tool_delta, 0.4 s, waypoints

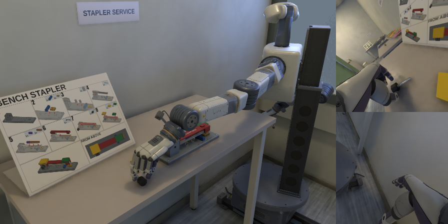R 710 878 1861, 0 100 0, -98 0 17, 96, tips 15 -12 123, 21 106 124, 4 106 125, -13 107 122, -28 104 102. L -80 510 727, -21 96 -16, 77 26 57, 20, tips 15 -23 125, 15 -72 126, 6 -43 74, -10 -40 66, -22 -39 60. Base. Camera 1339, 0 38 93, 100 0 0

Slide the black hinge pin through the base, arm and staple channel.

R500500500 L500503511500500500488t500492500i501511500m500500500r500500500l500500500
